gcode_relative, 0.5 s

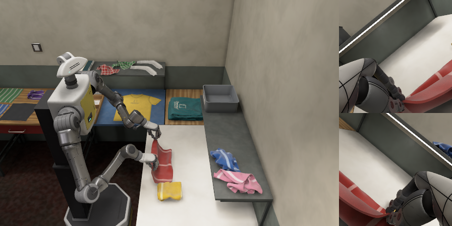R 510 -130 159, 19 3 -98, 97 13 19, 0, tips 17 42 135, 26 54 136, 7 56 136, -11 52 132. L 512 147 161, 19 -2 -98, -98 11 -19, 0, tips 17 -41 135, 25 -53 136, 7 -60 136, -11 -51 131. Base. Camera 629 -1286 1485, -1 80 -61, 100 1 0

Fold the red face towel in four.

T1 G91 G1 X-23.5 Y-0.2 Z-23.2 A-1.1 B4.3 C-1.2 S0.0
T1 M100 (thumb) -0.9 0.4 -0.2
T2 G91 G1 X-25.6 Y0.5 Z-23.3 A0.2 B4.4 C0.8 S0.0
